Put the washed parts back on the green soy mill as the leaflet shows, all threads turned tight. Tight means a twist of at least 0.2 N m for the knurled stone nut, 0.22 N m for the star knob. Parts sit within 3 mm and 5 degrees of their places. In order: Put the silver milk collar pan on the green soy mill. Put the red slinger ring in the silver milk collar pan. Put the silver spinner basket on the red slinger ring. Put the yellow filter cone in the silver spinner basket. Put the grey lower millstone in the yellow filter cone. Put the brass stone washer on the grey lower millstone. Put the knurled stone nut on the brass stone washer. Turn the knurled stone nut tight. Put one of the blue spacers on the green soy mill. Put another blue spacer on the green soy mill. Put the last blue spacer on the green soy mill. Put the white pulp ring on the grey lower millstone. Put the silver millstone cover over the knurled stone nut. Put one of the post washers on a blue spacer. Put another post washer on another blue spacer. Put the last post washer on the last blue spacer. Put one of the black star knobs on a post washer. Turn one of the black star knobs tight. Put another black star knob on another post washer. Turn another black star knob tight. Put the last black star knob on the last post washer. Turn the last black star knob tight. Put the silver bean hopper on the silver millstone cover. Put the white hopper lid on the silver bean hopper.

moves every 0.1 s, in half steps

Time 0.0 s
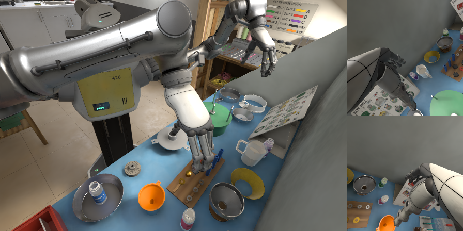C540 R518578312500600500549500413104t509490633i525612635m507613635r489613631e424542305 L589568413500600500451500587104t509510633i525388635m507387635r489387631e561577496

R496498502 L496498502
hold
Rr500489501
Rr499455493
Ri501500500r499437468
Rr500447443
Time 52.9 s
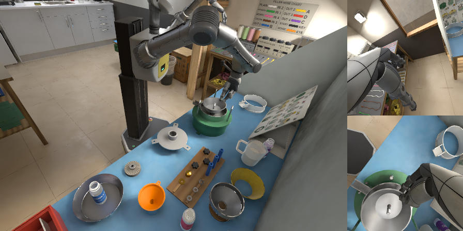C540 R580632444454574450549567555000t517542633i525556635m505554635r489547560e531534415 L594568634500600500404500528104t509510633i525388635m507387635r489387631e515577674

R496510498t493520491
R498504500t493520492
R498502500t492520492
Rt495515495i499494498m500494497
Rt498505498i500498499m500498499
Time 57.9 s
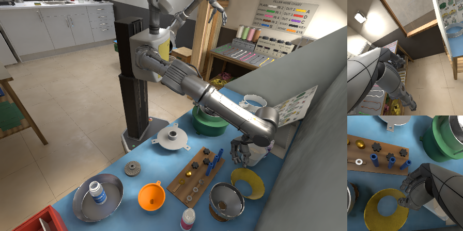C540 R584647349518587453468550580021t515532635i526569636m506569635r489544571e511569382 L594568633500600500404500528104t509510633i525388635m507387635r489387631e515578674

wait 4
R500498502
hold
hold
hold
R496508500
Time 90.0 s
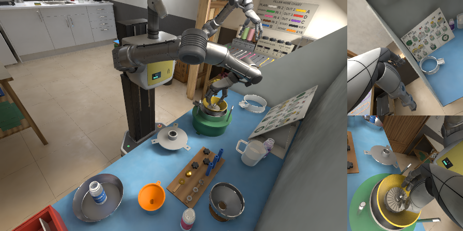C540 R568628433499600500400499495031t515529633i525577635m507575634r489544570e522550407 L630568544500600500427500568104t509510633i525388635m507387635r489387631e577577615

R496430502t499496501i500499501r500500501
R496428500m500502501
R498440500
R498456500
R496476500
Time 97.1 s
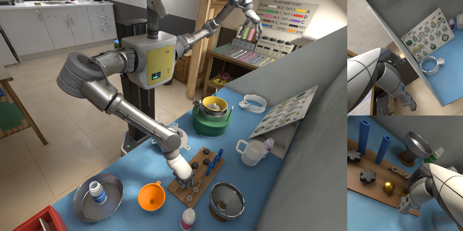C540 R523667336500600500570500428010t516531623i518569625m507546580r489543571e438560357 L630568544500600500427500568104t509510633i525388635m507387635r489387631e577577615

Rt500504499i500496498m500501499r500500499
Rt501507498i501494497m500500496r500500497
Rt501507498
R496498500t501505498i501496498m500500497r500500497
Rt500504499i500497499m500500497r500500497
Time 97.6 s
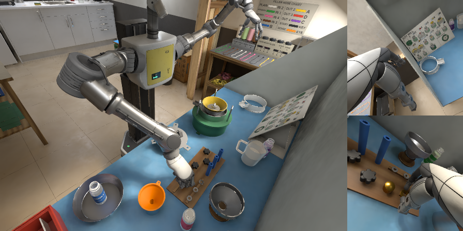C540 R523667336500600500570500428010t516531622i519568624m507547576r489544568e438560357 L630568544500600500427500568104t509510633i525388635m507387635r489387631e577577615

R498494500m500500497r500500497
R500492502m500501498r500501498
R498490502
R498488500
R498482500i500496499
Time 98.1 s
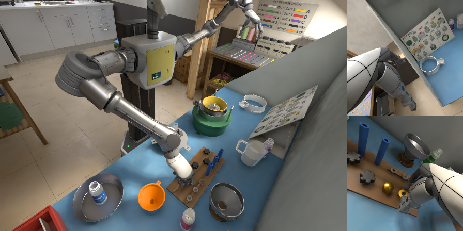C540 R523665336500600500570500428009t517533622i518568624m507548573r489544565e438559358 L630568544500600500427500568104t509510633i525388635m507387635r489387631e577577615

R498476502t500503499
R498472502t500502499i500497499
R498470500t500503499i500497499
R498470500t500501501i500498501m500499507r500499506
R498474502t500502501i500497501
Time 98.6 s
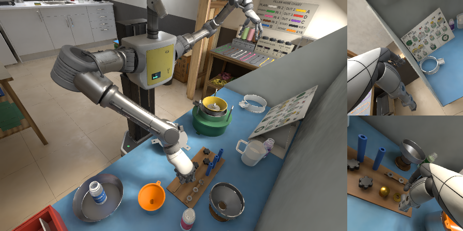C540 R523658336500600500569500428002t517537621i519563623m507547575r489544567e435556359 L630568544500600500427500568104t509510633i525388635m507387635r489387631e577577615

R498484502t500503501i500496501e502488504
Rt501504500i501495500
Rt501504500i501495500
Rt501504500i501495499
R498498500t501504500
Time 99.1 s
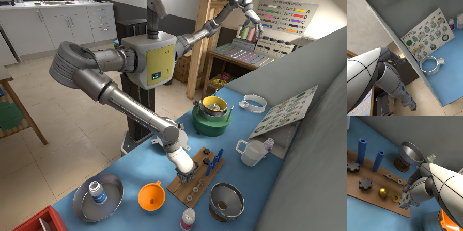C540 R523656336500600500570500428000t518542622i520557624m507547580r489543571e435554360 L630568544500600500427500568104t509510633i525388635m507387635r489387631e577577615

Rt501504501i500498500
Rt500502499i500497499
Rt500500499i500498499
Rt499493499i499507499
Rt498485500i498517500
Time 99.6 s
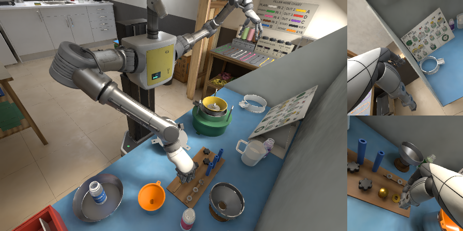C540 R523656336500600500570500428000t518539622i519560623m507547580r489543571e435554360 L630568544500600500427500568104t509510633i525388635m507387635r489387631e577577615

Rt497483500i497519500
Ri498514500
hold
hold
hold
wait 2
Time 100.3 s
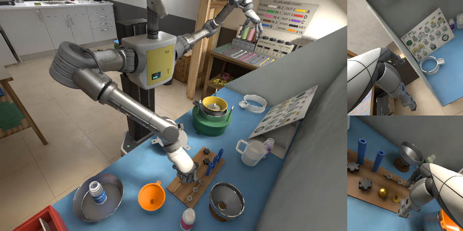C540 R523656336500600500570500428022t515524622i517577624m507547580r489543571e435554360 L630568544500600500427500568104t509510633i525388635m507387635r489387631e577577615

R500508504
R501520506
R502528504
R500532502
R498532502
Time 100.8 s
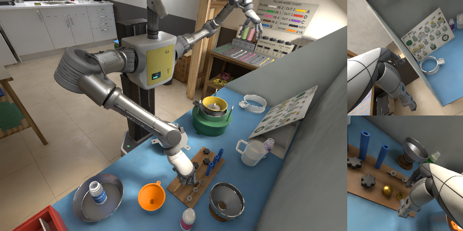C540 R523663337500600500570500428022t515524622i517578624m507547580r489543571e437557358 L630568544500600500427500568104t509510633i525388635m507387635r489387631e577577615

R498528502
R498520500
R498512500
R498506500
R496504500
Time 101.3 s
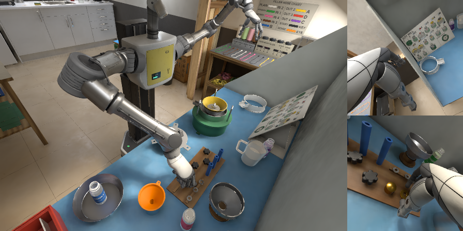C540 R523667337500600500570500428022t515524622i517578624m507547580r489543571e439560357 L630568544500600500427500568104t509510633i525388635m507387635r489387631e577577615

hold
hold
Rt500502500i500498500
Rt501505500i501495500
hold
Rt501505500i501495500
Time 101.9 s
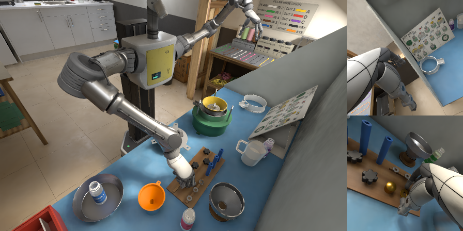C540 R523667337500600500570500428015t516529622i518573624m507547580r489543571e439560357 L630568544500600500427500568104t509510633i525388635m507387635r489387631e577577615

Rt501504500i501495500
Rt501504500i500495500
Rt501504500i500495500
Rt500501500i500499499
Rt500504499i500496498m500500498r500500498
Rt500506498i501494497m500500496r500500497
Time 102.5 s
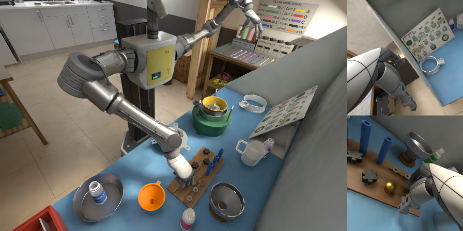C540 R523667337500600500570500428010t517532622i518568623m507547579r489544570e439560357 L630568544500600500427500568104t509510633i525388635m507387635r489387631e577577615

Rt500506498i501495498r500500497
Rt500506498m500500497r500500497
R498498502m500500497r500500497
R498494502t500504499i500497499m500500497r500500497
R500492500i500498500m500500497r500501497
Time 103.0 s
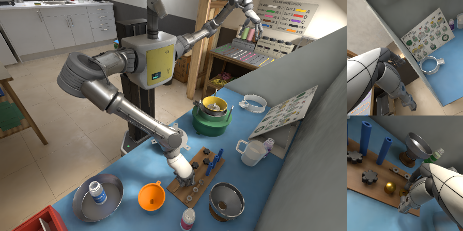C540 R523666337500600500570500428009t517533622i518568623m507547573r489544565e439560357 L630568544500600500427500568104t509510633i525388635m507387635r489387631e577577615

R498488500t500503500m500501498
R498484500m500501500r500501500
R498480500i500497499
R498474502t500502499i500497499m500500501
R498470502t500501500i500500501m500499508r500499507
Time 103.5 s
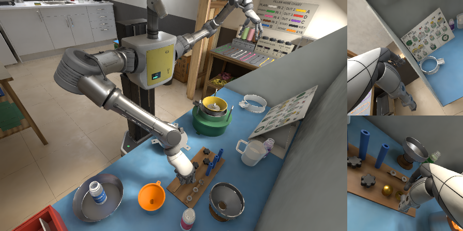C540 R523661337500600500570500428004t517536622i519565623m507547573r489545565e437557358 L630568544500600500427500568104t509510633i525388635m507387635r489387631e577577615

R498470502t500504501i500497501
R498472500i500496501e499482506
R498482500t501504500i501495500
Rt501506500i501495500
R498498500i501494500m500501500
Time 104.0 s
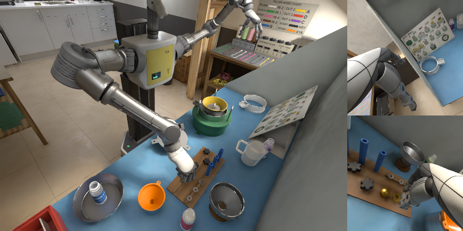C540 R523657337500600500570500428000t518542623i519560624m507546580r489544571e436554359 L630568544500600500427500568104t509510633i525388635m507387635r489387631e577577615

Rt501505500i500495500
Rt500501499i500499499
Rt499497499i499504499
Rt498488500i499512500
Rt497482500i498517500
Rt497484500i498515500
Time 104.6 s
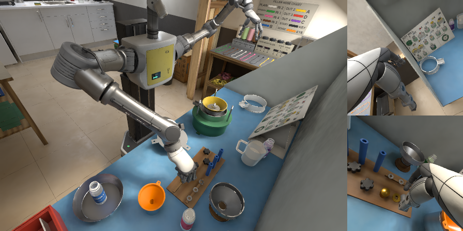C540 R523657337500600500570500428009t517533622i518569624m507547580r489544571e436554359 L630568544500600500427500568104t509510633i525388635m507387635r489387631e577577615

hold
hold
hold
hold
hold
R500508502
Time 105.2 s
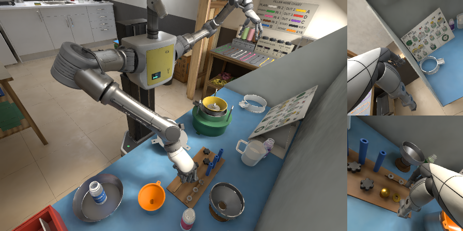C540 R523657337500600500570500428022t515524622i517577624m507547580r489544571e436554359 L630568544500600500427500568104t509510633i525388635m507387635r489387631e577577615

R504518504
R504526504
R502530502
R500532502
R498526502
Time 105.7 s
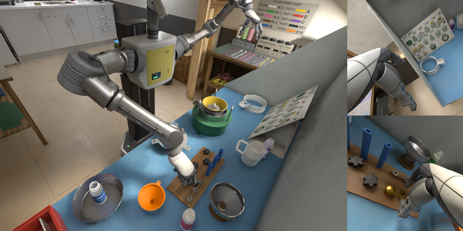C540 R524665338500600500570500428022t515524622i517577624m507547580r489544571e439558358 L630568544500600500427500568104t509510633i525388635m507387635r489387631e577577615

R496518500
R498512500
R498506500
R498504502
hold
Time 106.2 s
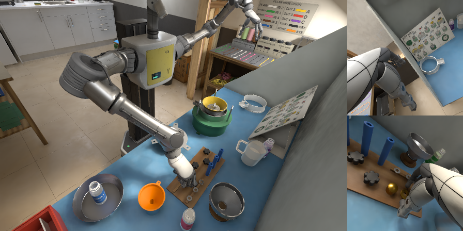C540 R524668338500600500570500428022t515524622i517577624m507547580r489544571e440560357 L630568544500600500427500568104t509510633i525388635m507387635r489387631e577577615

hold
R498498500
hold
Rt500502500i500498500
Rt501505500i501495500
Rt501505500i501495500
Rt501505500i501495500
Rt501505500i501495500
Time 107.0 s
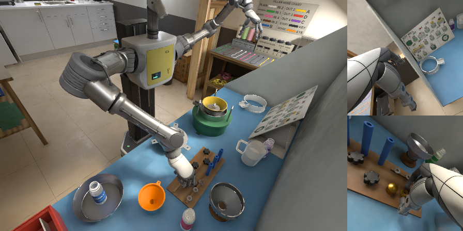C540 R524667338500600500570500428014t516530622i518571624m507547580r489544571e440560357 L630568544500600500427500568104t509510633i525388635m507387635r489387631e577577615

Rt500502500i500497499
Rt500505499i500494498m500500497r500500497
hold
Rt500503499i500497499m500500496r500500497
Rt500503499m500500497r500500497
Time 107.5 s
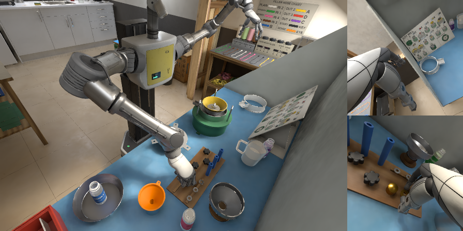C540 R524667338500600500570500428009t517532622i518568623m507547576r489544568e440560357 L630568544500600500427500568104t509510633i525388635m507387635r489387631e577577615

Ri500499500m500500497r500500497
Rm500500498r500501498
hold
hold
R498498500
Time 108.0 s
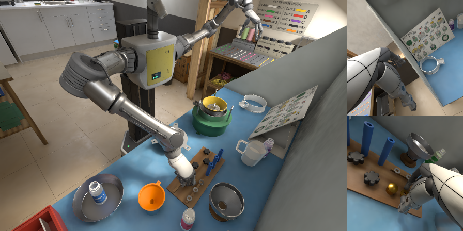C540 R524667338500600500570500428009t517532621i518568623m507547574r489545565e440560357 L630568544500600500427500568104t509510633i525388635m507387635r489387631e577577615

R498496500
R498494500t500502500i501498499
R498492502t500502500
R498488502t499502500i500497499
R498484500t500502500
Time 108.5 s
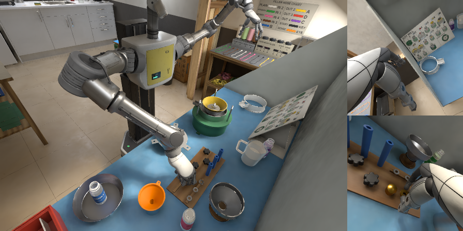C540 R524665338500600500570500428009t517533622i518568623m507547574r489545565e440559357 L630568544500600500427500568104t509510633i525388635m507387635r489387631e577577615

R498480500
R498474500
R498470502t499501500i500498500m500500501r500500501
R498470502i500499500
R498472500t499501500m500500502r500499502e499482506
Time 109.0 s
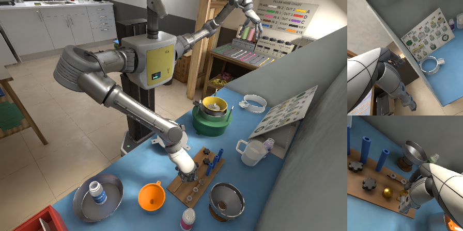C540 R524658338500600500570500428009t517532622i518568624m507547575r489545566e437556359 L630568544500600500427500568104t509510633i525388635m507387635r489387631e577577615

R498478500m500500502r500499502
R498486500m500500502
Rm500500502r500500502
Rm500500502
hold
R498496502500502500500
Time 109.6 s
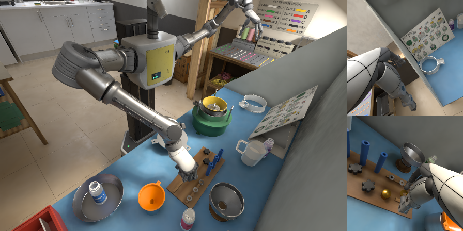C540 R524656338500600500570500428009t517533622i518568624m507547578r489544569e437554359 L630568544500600500427500568104t509510633i525388635m507387635r489387631e577577615

R499476506500512500500m500500501r500500501
R504452515500526498500i500500499
R512434536500540496500
R520430556500548498500t500500499
R531434572498552498500i500499500
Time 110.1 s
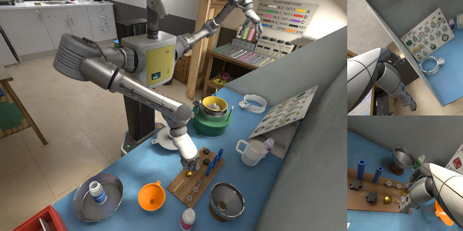C540 R527644345503600500547499412009t517533622i518569623m507547579r489544570e439547362 L630568544500600500427500568104t509510633i525388635m507387635r489387631e577577615

R537444582498556498500e594456524
R539452591498558498500t500502500i500497500e611458532
R538456593498556498500t500503500i500497499m500500498r500500498e617466537
R538460595498556500500t500500501i500501500m500500502r500500501e618472543
R538462595498556500500e617478551
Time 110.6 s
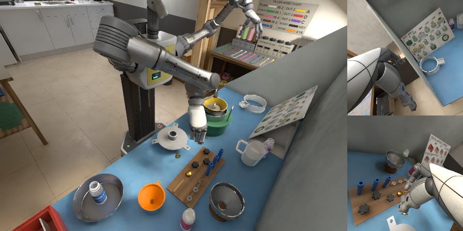C540 R538630368505600496496496400006t517534622i518567623m507547578r489544569e466537370 L630568544500600500427500568104t509510633i525388635m507387635r489387631e577577615

R538462595498556500500
R538460595498556500500t500499500
R540460595496556498500
R540462595496556498500
R538462595498556500500e590490580
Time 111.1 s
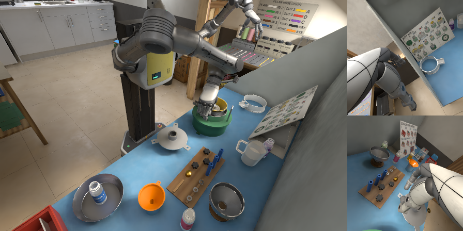C540 R549620393503599490446494416009t517533622i518569623m507547580r489544571e493534386 L630568545500600500427500568104t509510633i525388635m507387635r489387631e577577615

R538462593498556500500e582480595
R540460593498556500500e573480602
R540462593498556500500e568494596
R540468595498556500500e564504595
R540480593498556500500e561520585
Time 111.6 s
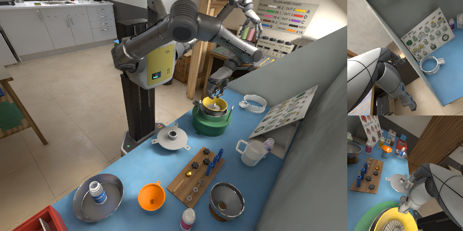C540 R561610418497599487411491455009t517533622i518569623m507547580r489544571e512530411 L630568545500600500426500568104t509510633i525388635m507387635r489387631e577577615

R537502584498552500500
R529528567498546500500
R518554542498538500500
R508566519500528500500
R499566506502516500500
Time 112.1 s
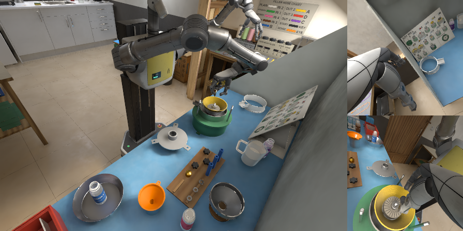C540 R568619433490599486401489493009t517533622i518569623m507547580r489544571e524543419 L631568544500600500427500568104t509510633i525388635m507387635r489387631e577577615

R496558502
R496540502
R498520502
R498508500
hold
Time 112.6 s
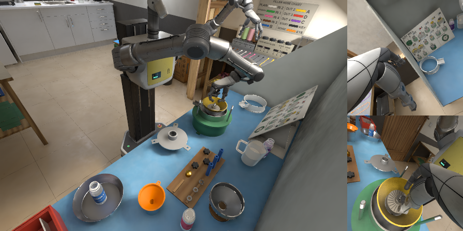C540 R568628433490599487401489495009t517533622i518569623m507547580r489544571e526549418 L630568545500600500427500568104t509510633i525388635m507387635r489387631e577577615

hold
hold
hold
hold
hold
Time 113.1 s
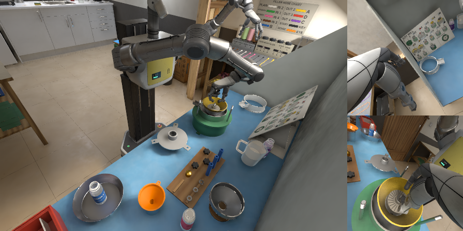C540 R568628433490599487401489495009t517533622i518569623m507547580r489544571e526549418 L630568545500600500427500568104t509510633i525388635m507387635r489387631e577577615

hold
hold
hold
hold
hold
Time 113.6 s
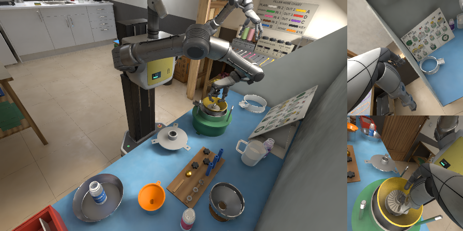C540 R568628433490599487401489495009t517533622i518569623m507547580r489544571e526549418 L630568544500600500427500568104t509510633i525388635m507387635r489387631e577577615

hold
R496474502
R496448502500502500500
R496442500500510498500
R494450495500520498500t500498500i500502500
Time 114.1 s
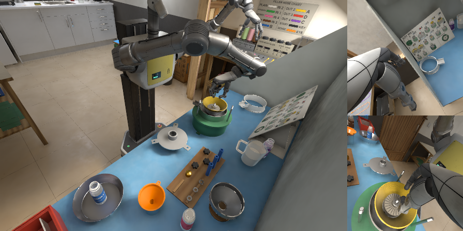C540 R568620433490599488401490498009t517533622i518569623m507547580r489544571e524544418 L630568545500600500427500568104t509510633i525388635m507387635r489387631e577577615

R491460489502538498500t499495500i499505500
R488472481502554498500t499492500i499508500
R483480474502560498500
R479486470502562496500
R477490469503562494500
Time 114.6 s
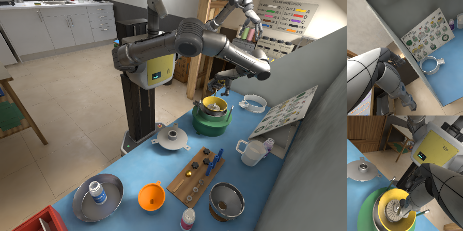C540 R565613428488599494411492544021t515525622i517577624m507547580r489544571e516542405 L631568544500600500427500568104t509510633i525388635m507387635r489387631e577577615

R477494469503562494500e450488438
R477496471502562496500e446484444
R475496469500564496500
R475496469500564496500
R475494469501562494500
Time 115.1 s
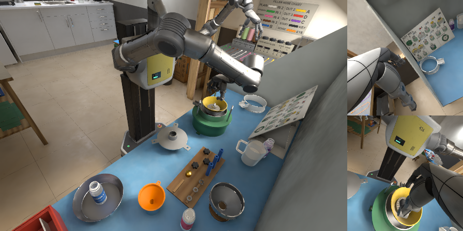C540 R559612421491600501451495587022t515524622i517577624m507547580r489544571e500537389 L630568545500600500427500568104t509510633i525388635m507387635r489387631e577577615

R477494469501562494500
R477496469499562494500e421494447
R475496471498562496500e419494453
R475496471498562496500
R477496471496562496500
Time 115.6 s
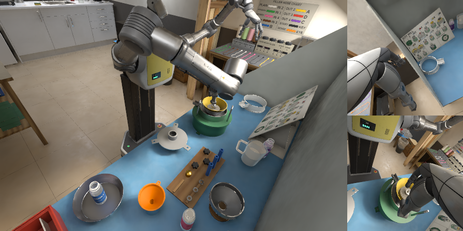C540 R554611412496600503508498600022t515524622i517577624m507547580r489544571e477533377 L630568544500600500427500568104t509510633i525388635m507387635r489387631e577577615

R477496471496562496500e421494471
R477494473496558498500e424496476
R479496474498552498500e435496485
R484496480498542498500e451498489
R487496487498530498500e466498494
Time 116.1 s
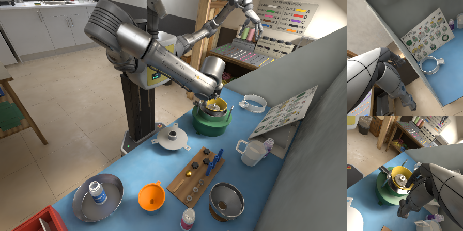C540 R549611406499600501557500582022t515524622i517577624m507547580r489544571e458531372 L630568544500600500427500568104t509510633i525388635m507387635r489387631e577577615

R491498491498520498500e480498498
R494498495498512500500e488504497
R496498498500506500500
hold
R496498500
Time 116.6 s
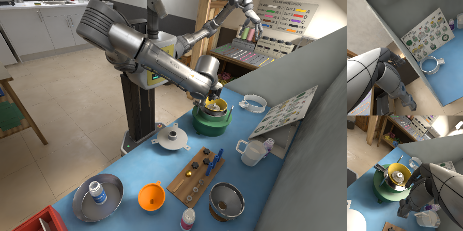C540 R548610404500600500565500576022t515524622i517577624m507547580r489544571e454531371 L630568544500600500427500568104t509510633i525388635m507387635r489387631e577577615

hold
R494500497
R484506480500498500500
R472516459
R458524437500496500500e463538472
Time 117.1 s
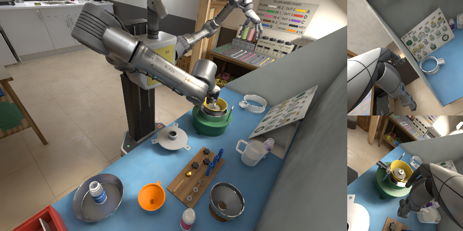C540 R544613398500600500564500576022t515524622i517577624m507547580r489544571e451533370 L630568545500600500427500568104t509510633i525388635m507387635r489387631e577577615

R448530422500496500500e453546469
R443534413500496500500
R443534413500494500500
R445534414498494500500e458548477
R445534414498494502500e462548480
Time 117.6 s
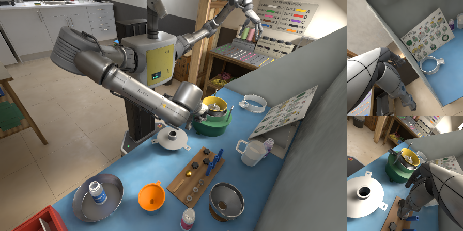C540 R529622375500600500560500580022t515524622i517577624m507547580r489544571e437545363 L630568545500600500427500568104t509510633i525388635m507387635r489387631e577577615

R443534413500494502500e467538486
R443534413500494500500e475530491
R443534413
R445538414498496502500
R448544418498494502500
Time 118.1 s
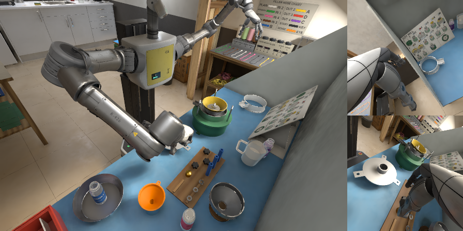C540 R514632351500600500557500582022t515524622i517577624m507547580r489544571e429554360 L630568544500600500427500568104t509510633i525388635m507387635r489387631e577577615

R452550426
R464554444500496500500
R476552465
R488540483498498500500
R494524495498498500500
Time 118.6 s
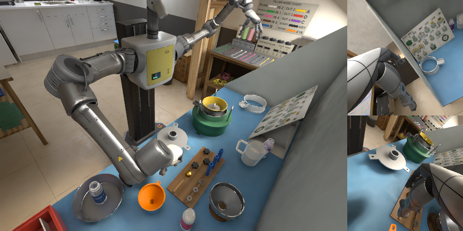C540 R507645340500600500554499584022t515524622i517577624m507547580r489544571e429563358 L630568544500600500427500568104t509510633i525388635m507387635r489387631e577577615

R498510500
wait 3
R498500502
R498498502500498500500
R500486502500488500500
R504474504500474500500e530488499
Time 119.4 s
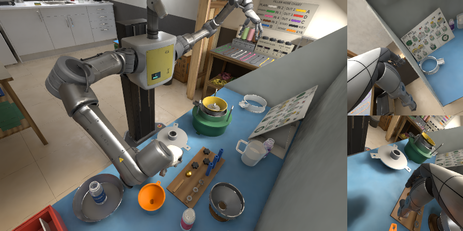C540 R507645340500600500551500586022t515524622i517577624m507547580r489544571e430563357 L630568544500600500427500568104t509510633i525388635m507387635r489387631e577577615

R511464507500460500500
R523458511498450502500
R535460514498444502500
R542464517500440502500
R548470519500438500500
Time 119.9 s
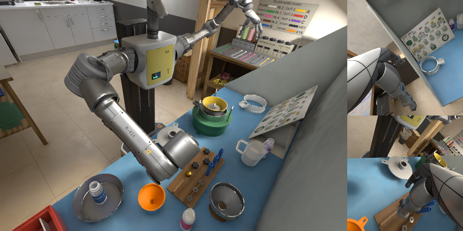C540 R514636343500600500506500600022t515524622i517577624m507547580r489544571e446560357 L630568544500600500427500568104t509510633i525388635m507387635r489387631e577577615

R550476521500438500500
R552482522500438502500
R552486522500438502500e602500523
R552490520500438502500
R554490520498438500500
